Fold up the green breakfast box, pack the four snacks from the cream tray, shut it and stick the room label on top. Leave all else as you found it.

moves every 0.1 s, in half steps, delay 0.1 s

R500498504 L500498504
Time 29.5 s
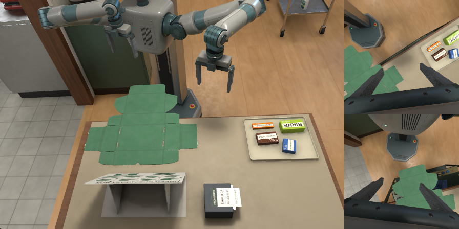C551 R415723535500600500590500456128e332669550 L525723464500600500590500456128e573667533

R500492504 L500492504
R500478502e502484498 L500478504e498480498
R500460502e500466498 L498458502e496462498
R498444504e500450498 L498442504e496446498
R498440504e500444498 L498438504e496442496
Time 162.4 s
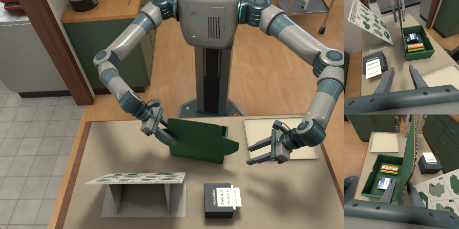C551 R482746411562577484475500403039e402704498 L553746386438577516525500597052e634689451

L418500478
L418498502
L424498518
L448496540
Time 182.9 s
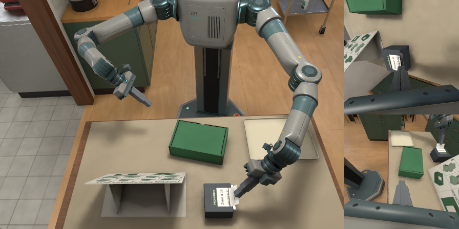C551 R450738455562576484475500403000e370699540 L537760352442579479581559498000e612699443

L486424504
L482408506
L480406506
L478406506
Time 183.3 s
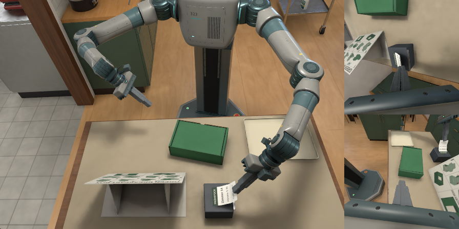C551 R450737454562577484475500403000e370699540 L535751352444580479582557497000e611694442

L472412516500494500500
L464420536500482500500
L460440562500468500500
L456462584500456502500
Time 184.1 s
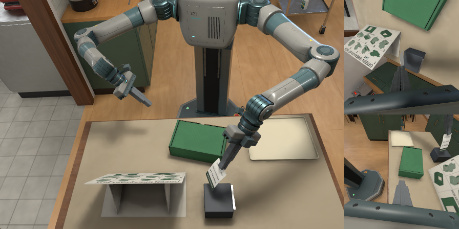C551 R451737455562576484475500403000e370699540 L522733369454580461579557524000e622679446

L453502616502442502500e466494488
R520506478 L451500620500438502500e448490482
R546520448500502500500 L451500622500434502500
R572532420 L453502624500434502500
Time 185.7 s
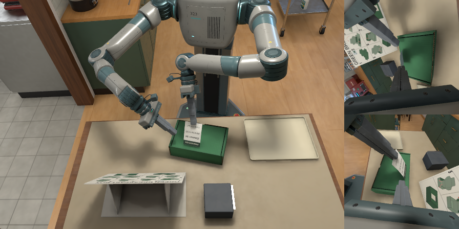C551 R478750422562576482473500404000e393707506 L500739425506579440523558578000e575673439

hold
L504500500
hold
hold
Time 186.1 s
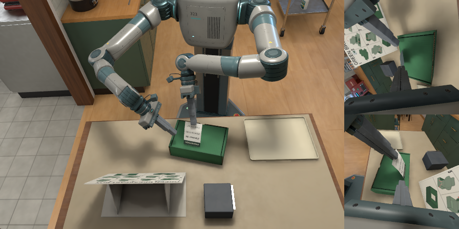C551 R478750421562576482473500404000e393707506 L500739424506580440523558578000e575673439

hold
L504518510
R506500500 L506536518
R532508494 L510550532
R560516486 L514550542e492530498
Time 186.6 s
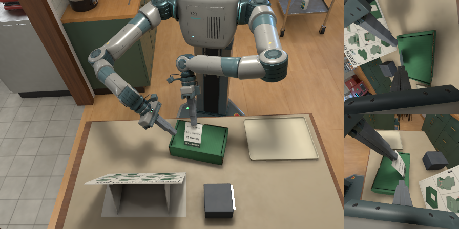C551 R478750421562576482472500404000e393707506 L500742425506580440523558579000e575674439

R584522478 L516552546e486516500
R594524476 L516552544e486504500
R592528478 L514558540e484510500
R580532480 L512558536
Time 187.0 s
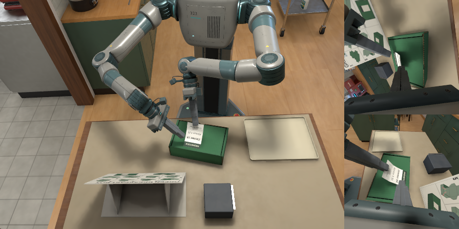C551 R487753419562576482473500404000e400708501 L502749431506579439523558578000e573677439

R556534486 L506542524
R532536494 L504524514
R514534498
R504532502
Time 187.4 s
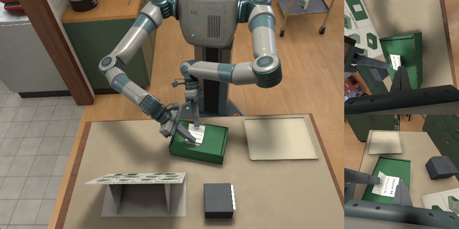C551 R500759415562577483473500404000e407711496 L504758435506579439523558578000e571680439

R502522504
hold
hold
L502500504502500500500
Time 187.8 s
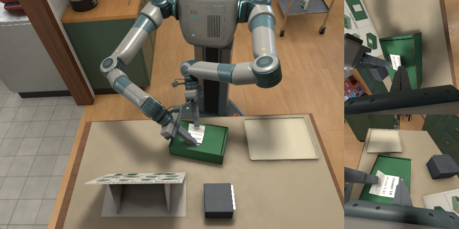C551 R500763415562576482472500404000e408713496 L504758436506579439523558578000e571681439

R502508502
L502498504
L502498502500500500500
hold
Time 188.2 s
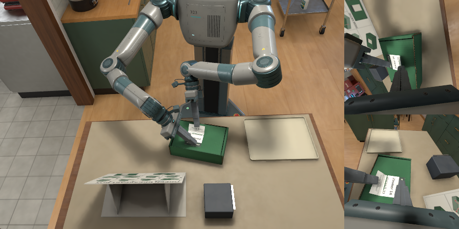C551 R500763415562576482472500404000e408713496 L504759436506579439523558578000e571681439

hold
hold
L502496502500500500520
hold
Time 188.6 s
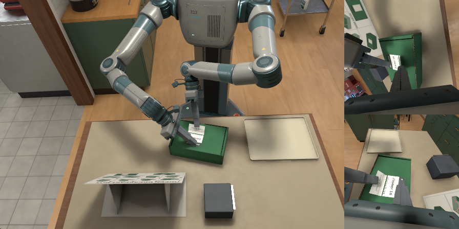C551 R500763415562576482472500404000e408713496 L504759436506579439523558578000e571681439

hold
L502496502
L504496510502500500500
L510494532
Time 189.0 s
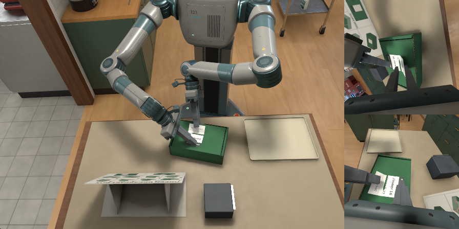C551 R500763415562576482472500404000e408713496 L504758436506579439523559578020e571681439

L516488554e486478502
L518484568e472454504
L514480548502504504500e488440504
L500474496504510514500e538448500
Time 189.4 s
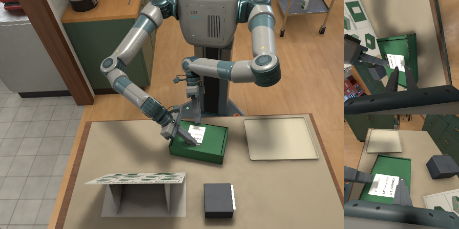C551 R500763415562576482472500404000e408713496 L506757442506579440523558578020e569678440

L486478442508516522500
L478498404508518528500
L478512402508518526500
L484516432
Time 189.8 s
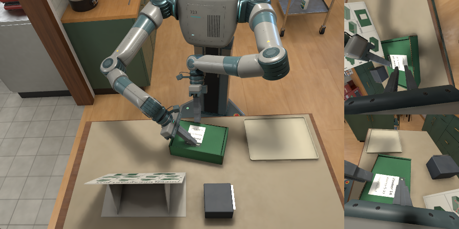C551 R500763415562576482472499404000e408713496 L505754440497581441523558578020e578672439

L492508464502508510500
hold
hold
hold
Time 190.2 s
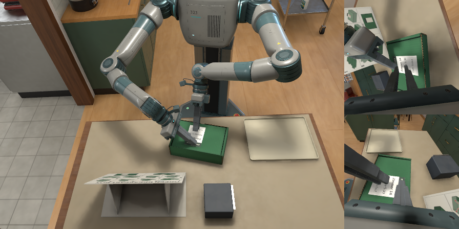C551 R500763415562576482472500404000e408713496 L502756429485582444522558579020e588675439

hold
hold
L500500502
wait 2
L496510490500500500480
L492524476
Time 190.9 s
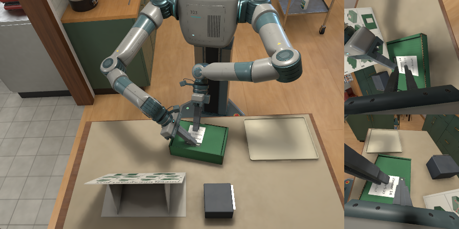C551 R500763415562576482472500404000e408713496 L502757429484582444523558578020e588675439

L492534470
L494536472e492522500
L498532490
L504526512
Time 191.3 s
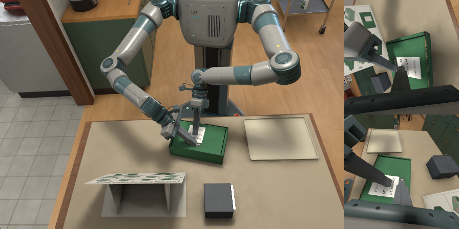C551 R500763415562576482472500404000e408713496 L501761425485582445523558579000e587678439

L510516534
R502506502 L516512552
R502492504 L520514568
R504478510 L522514570
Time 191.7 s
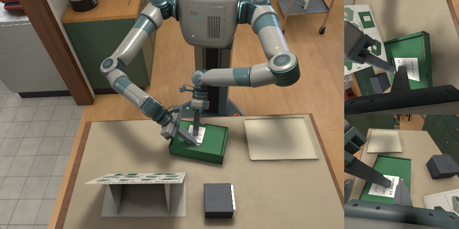C551 R500763415562576482472500404000e407713496 L501763427484581443522559578000e587680439

R510476528 L518514558
R514480548
R516496558
R514508554
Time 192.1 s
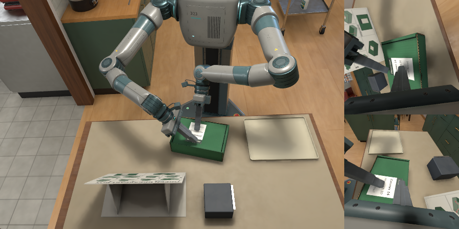C551 R501760417562576482472500404000e406712497 L503764434484580443522559577000e586681438

R510520538
R504524518
R500518496
R494508476
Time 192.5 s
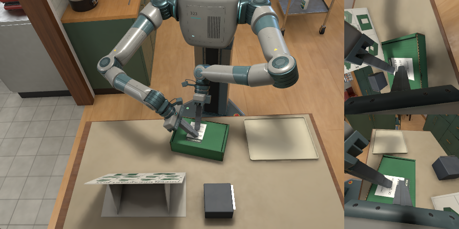C551 R503763425562577482472500404000e403714500 L503764435484580442522560577000e586681438

R490508462
R488506452e526494482
R486506448
R486506448
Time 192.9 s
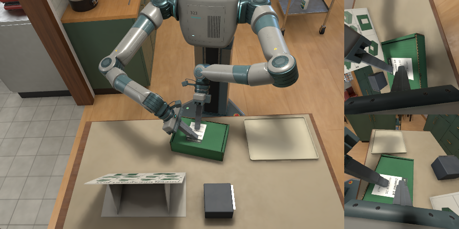C551 R502763422563576483473501404000e405714498 L503763436484580442522560577000e586681439

R490506462
hold
hold
hold
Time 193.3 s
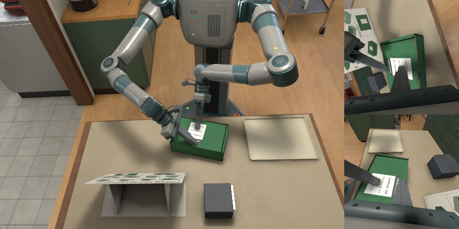C551 R500763416562576483473501404000e408713496 L504764436484581443522559578000e586681439

hold
hold
L506496514
L510484524502502498500
L512488532
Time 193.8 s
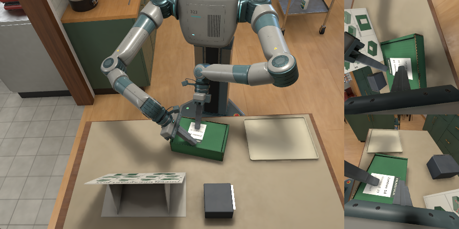C551 R500763415563576483473501404000e408713496 L504763437484581444522559578000e586681438

L512496526502502500500
L508512518
L504518508
L502516504
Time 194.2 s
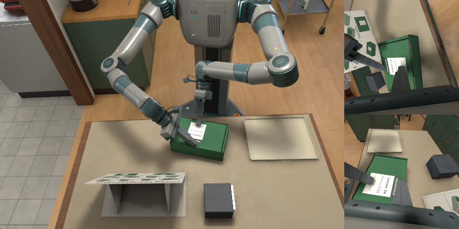C551 R500763415562576483473500404000e408713496 L505763440484581444523558578000e586681438

hold
R500506496
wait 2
R490474506500500502540e504504496 L516478492502500498540e524474502
R476444518500502502540e472470512 L534450482504500498540e552450506
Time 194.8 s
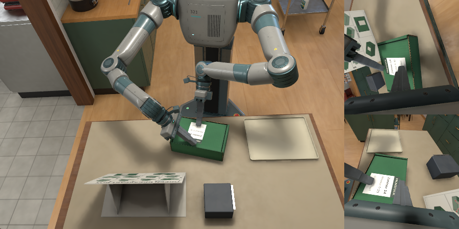C551 R500763415562576483473500404000e408713496 L505764441484581444523558578000e586682438

R456424538498502500540e446458528 L566444472506500498536e590440510
R440420560498502500513 L590444460506500498500
R430428574 L602444449506500498500
R424434576 L604450443506500498500
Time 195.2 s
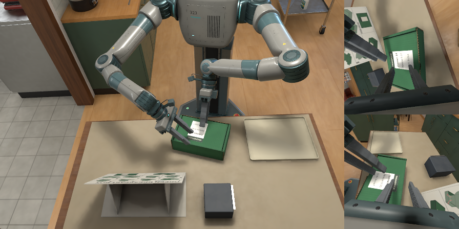C551 R495755418562577482472500404050e401708500 L511757437484582446524557579050e597674439

R420438574 L604454439506500498500
R420440574 L604454439506500498500e632466547
R420438574 L606454441506500498500e622468553
R424440572502500500500 L600456446506500498500e610472553
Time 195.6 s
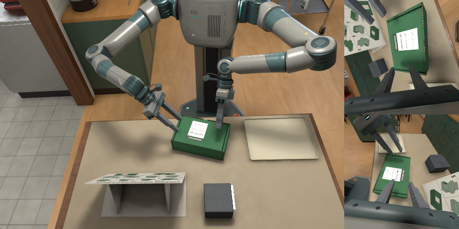C551 R481744431562576481471499404050e388703511 L530749427485585449524553581050e620668446

R446456554 L574468462
R470476532
hold
hold
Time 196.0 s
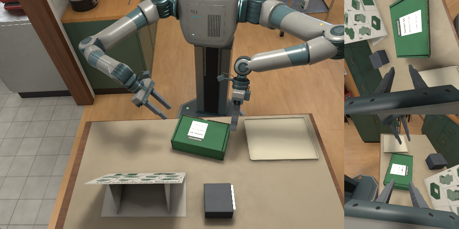C551 R472736440561577481471500404050e380699520 L542743420485586451525551582050e635664453

hold
hold
hold
hold
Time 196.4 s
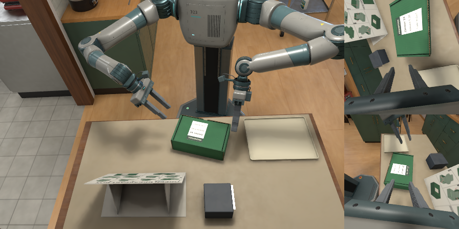C551 R471736440562577482471500404050e380699521 L543743419486586452525551583050e635664453

R500498504 L500496504
hold
hold
hold
hold
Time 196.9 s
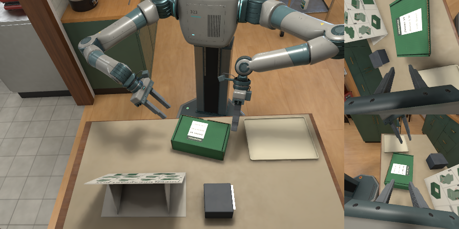C551 R471736441562577482471500404050e380698521 L543743419486586451525551583050e635664453

hold
hold
hold
hold
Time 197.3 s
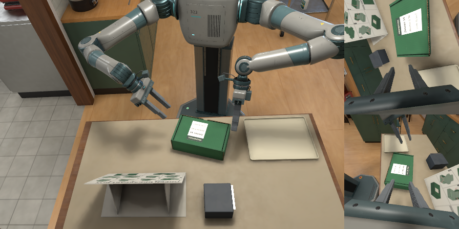C551 R471736441562577482471500404050e380698521 L543743419486586451525551582050e635664453

hold
hold
hold
hold
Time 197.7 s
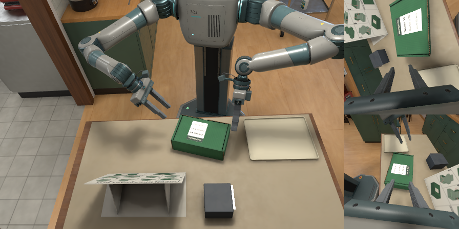C551 R471736441562577482471500404050e380698521 L543743419486586451525551582050e635664453

done
